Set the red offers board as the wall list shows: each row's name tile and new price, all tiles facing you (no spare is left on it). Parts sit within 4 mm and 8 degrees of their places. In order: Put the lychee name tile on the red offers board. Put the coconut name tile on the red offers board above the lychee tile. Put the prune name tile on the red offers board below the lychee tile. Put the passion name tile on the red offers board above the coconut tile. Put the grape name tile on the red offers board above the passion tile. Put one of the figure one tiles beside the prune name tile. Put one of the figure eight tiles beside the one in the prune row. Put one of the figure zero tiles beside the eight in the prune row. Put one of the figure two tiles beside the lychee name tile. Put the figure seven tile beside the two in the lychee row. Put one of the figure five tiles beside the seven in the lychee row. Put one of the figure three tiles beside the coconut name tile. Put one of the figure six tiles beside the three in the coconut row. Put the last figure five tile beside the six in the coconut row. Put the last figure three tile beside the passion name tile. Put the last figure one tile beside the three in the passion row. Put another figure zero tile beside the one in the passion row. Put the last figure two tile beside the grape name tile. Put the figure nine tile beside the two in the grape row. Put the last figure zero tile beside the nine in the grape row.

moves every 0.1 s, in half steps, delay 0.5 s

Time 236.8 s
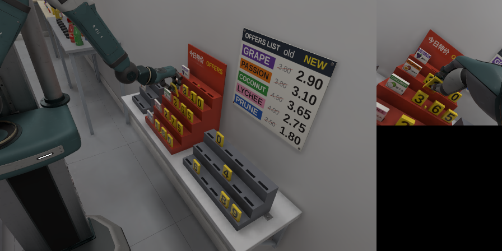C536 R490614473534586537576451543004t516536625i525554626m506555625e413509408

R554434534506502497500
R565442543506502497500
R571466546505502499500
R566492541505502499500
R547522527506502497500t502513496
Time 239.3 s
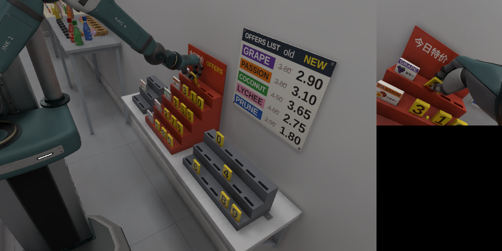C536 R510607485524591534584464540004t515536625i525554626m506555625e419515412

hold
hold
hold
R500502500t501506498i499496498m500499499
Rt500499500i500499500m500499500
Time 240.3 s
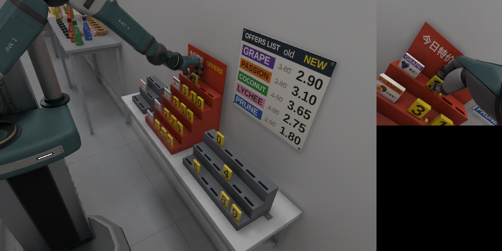C536 R511609487528591529578460548005t516536625i525555626m506555625e421518414

R489456491i499501499
R472478472498500499500
R455506453i500499500
R447538439498500496500
R448562435498502496500
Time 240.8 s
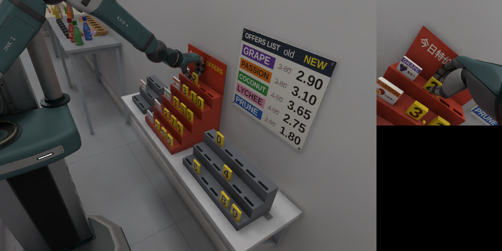C536 R510606487529591529578460548022t516527625i525565626m506564625e420516413

R448574435497502498500
R449574436497502498500
R450574434497502498500
R450574434497502498500
R449574436497502498500
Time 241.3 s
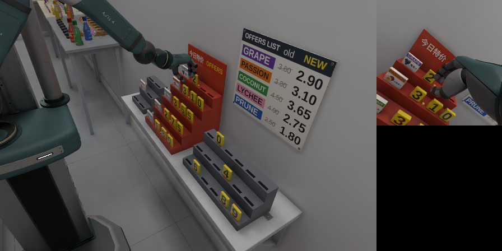C536 R501606477531591528577459549021t515528624i524565625m506565625e414510408

R451574437498504496500
R458572441498504496500
R465570449497504498500
R477558464
R488542477498502499500
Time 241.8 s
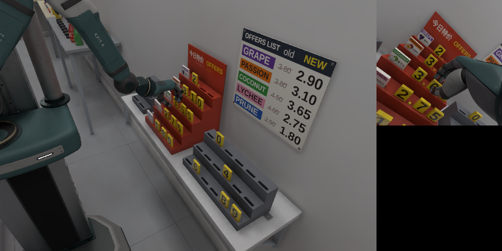C536 R488626459533591525577459548021t515528624i524565625m506565625e416511407

R497522489
hold
hold
hold
B501500500
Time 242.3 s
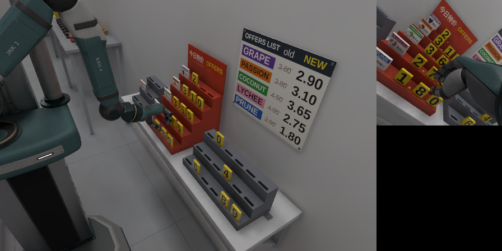C536 R479643447536591522578458547021t515528624i524565625m506565625e426520410

B506500500
B514500500
B524500500
B534500500
B543500500
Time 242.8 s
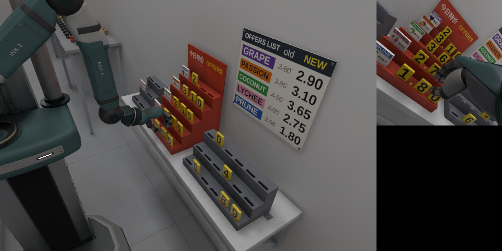C536 R479645446537591522578457546021t515528624i524565625m506565625e428522411

B550500500
B557500499
B563500499
B567500500
B570500500
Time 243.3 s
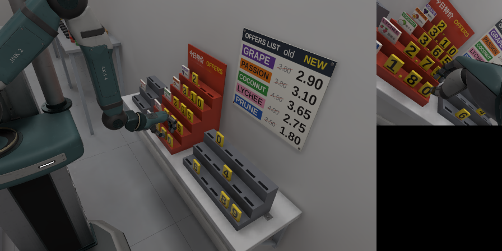C536 R485645436537591522578457546021t515528624i524565625m506565625e432522403

R498500499 B571500500
B572500499
B570500499
B568500500
B563500500
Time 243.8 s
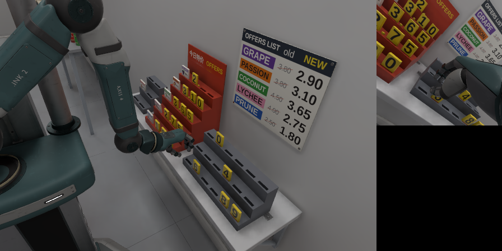C536 R502645409537591522578457546021t515528624i524565625m506565625e448522377

B558500500
B551500499
B544500500
B536500500
B526500500
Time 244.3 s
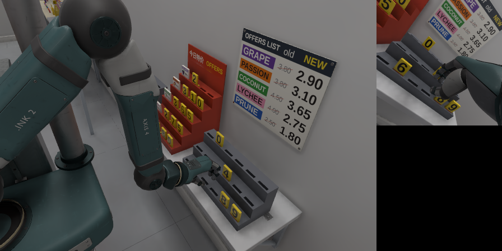C536 R521645377537591522578457546021t515528624i524565625m506565625e468522345

B516500500
B507500500
hold
hold
hold
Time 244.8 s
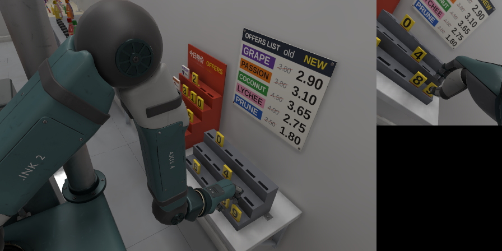C536 R533645356537591522578457546021t515528624i524565625m506565625e481522323

hold
R511506509
R523514516
R523526516
R516536512
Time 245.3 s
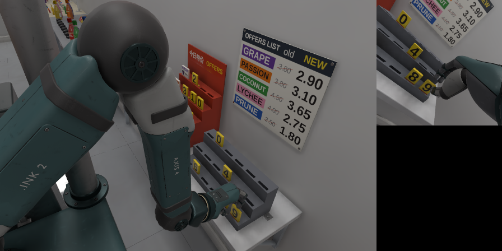C536 R534645354537591522578457546021t515528624i524565625m506565625e483522319

R508538507
R502534501
R498522499
hold
R500500500
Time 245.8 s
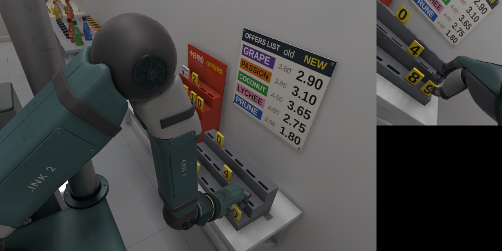C536 R538649357536591522578458546021t515528624i524565625m506565625e485525321

hold
Rt500504500i500495500m500495500
hold
Ri500494500m500495500
Rt500503501i500494500m500495500
Rt500503501i500494500m500495500
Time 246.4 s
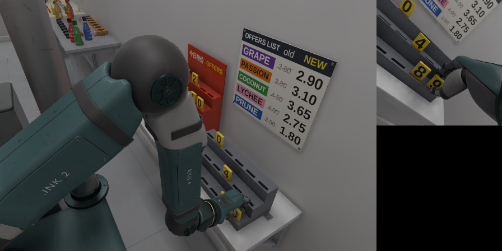C536 R539655357536591522578457546021t515528624i524565625m506565625e489532323

Rt500504500i500494500m500495500
Rt500506500i499494500m500495500
Rt500502499i499498499m500499499
Rt500506498i499497498m500498498
Rt500510497i499495498m500497498
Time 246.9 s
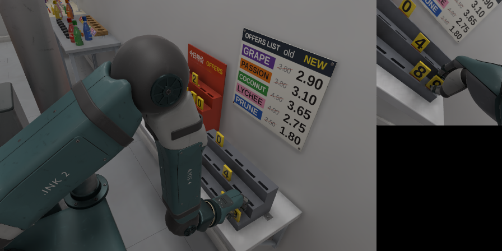C536 R539655357536591522578457546010t516533624i524558626m506558625e489532323

R500496500t501512496i499494498m500495498
R498484499
R497472498i498493498
R491464495
R488460493502500501500
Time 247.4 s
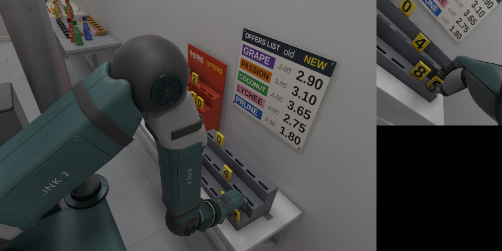C536 R539655357536591522578458546005t515535625i524555626m506555625e489532323

R490442494504502500500
R493424500507502500500
R500414523509500501500
R509414549509496501500
R517418566509494501500
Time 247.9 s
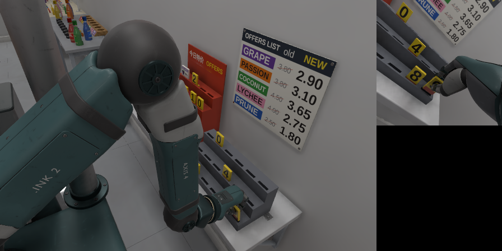C536 R538649357536591522578458546004t515535624i524554626m507555625e486527322

R522424573511494502500
R525430572511494502500
R525440568509496501500
R523460555507496500500
R518480541505498499500
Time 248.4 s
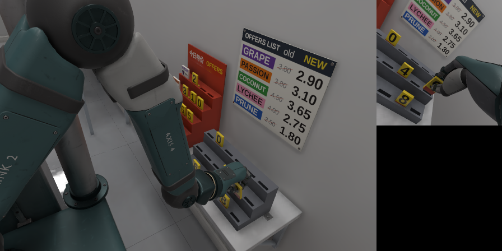C536 R538629363536589528578455544004t515535624i524554626m507555625e475513316

R510494522
hold
hold
R498498499
R498498499500500500500
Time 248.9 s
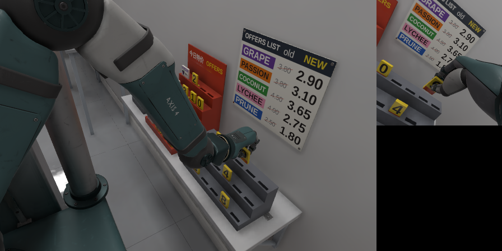C536 R544614380534587536576452543004t515535624i524554626m507555625e467508316

B495500500
R500500500 B485500500
B473500500
B462500500
B453500500
B446500500
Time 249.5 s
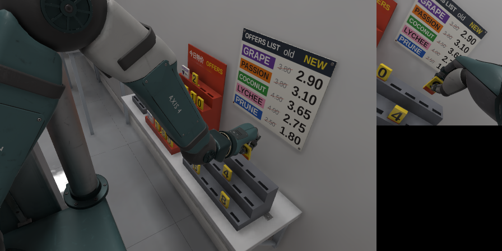C536 R545613382534586537576452543004t515535624i524554626m507555625e468509317

B440500500
B435500500
B431500500
B430500500
B431500500
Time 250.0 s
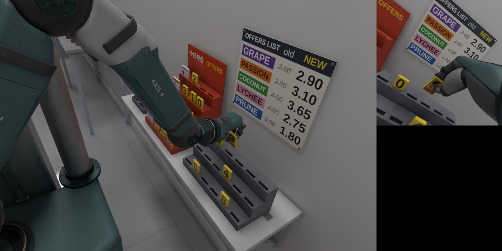C536 R536613397534586537576452543004t515535624i524554626m507555625e460509330

B434500500
B438500500
B444500500
B452500500
B462500500
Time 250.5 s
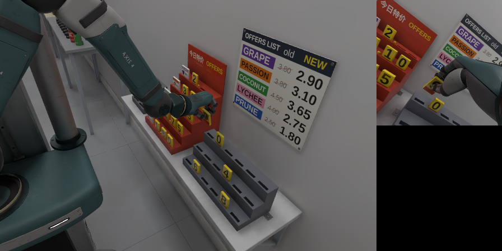C536 R517613427534586537576452543004t515535624i524554626m507555625e442509359

B472500500
B483500500
B493500500
hold
hold
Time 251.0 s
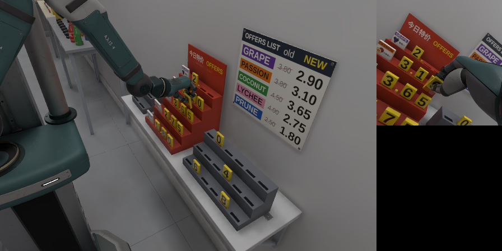C536 R502613453534586537576452543004t515535624i524554626m507555625e426509386

hold
hold
hold
R500498500
R504486505t502511497i499494497
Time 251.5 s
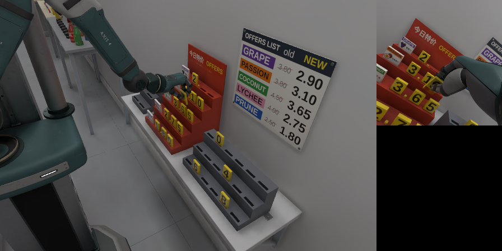C536 R499613457534586537576452543004t515535624i524554626m507555625e422509393

R510472510501500498500
R518454517504500498500
R526440527505500496500
R541434538506500494500
R554444546506500494500
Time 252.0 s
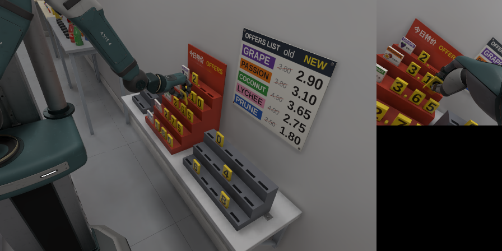C536 R499613458534586537576452543004t515535624i524554626m507555625e422509393

R562470548505500496500
R561500542505500496500
R542526527503500495500
R521542512503500495500
R504538500
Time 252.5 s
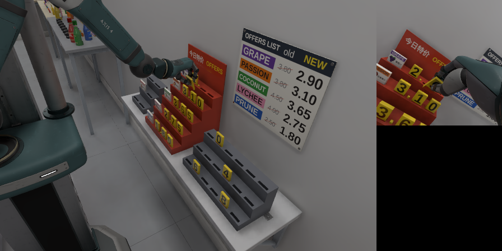C536 R507599465537584540574448541004t515535625i525553625m507555625e420507391

R499524497
R497514498
R495510497
R493506496
R491502495
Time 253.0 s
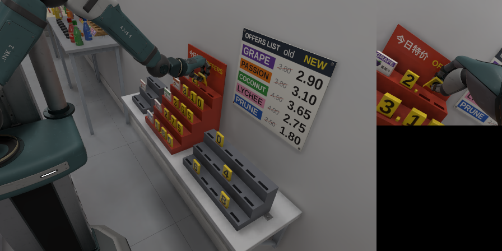C536 R518603473540581542573444540004t515535625i525553625m507555625e427515397

R491502495
R493502496t503512496i498495498
R499502497497500505500
R505498499493502512500
R510498499490502517500
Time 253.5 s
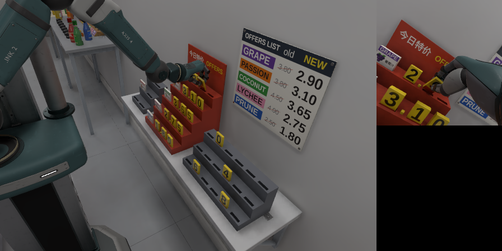C536 R517606472540581543572443540004t515535625i525553625m507555625e429516398

R512498500487502518500
R511500504485502521500
R512502507483500520500
R510506510483496513500
R507508511486494504500
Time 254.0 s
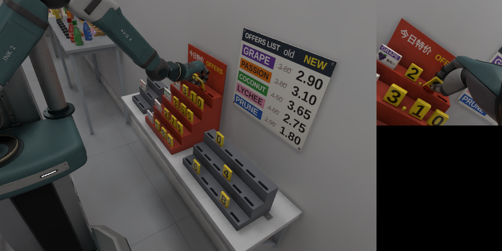C536 R516606471536585540576449541004t516535624i524554625m507555625e428515398

R501510510494492490500
R499510509499492481500
R498508503501494487500
R501504503
R499502502501500498500t501511497
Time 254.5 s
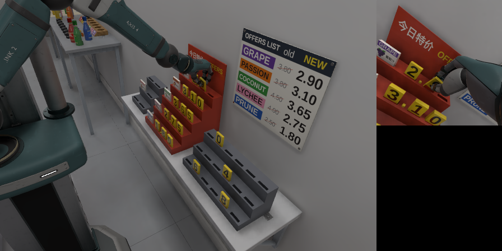C536 R519608473522594528581467548004t516535624i524554625m507554625e429516398

hold
hold
Rt500508498i499495498m499497499
Rt500503499i500498499m500499499
R498500499t500499500i500501500m500501500
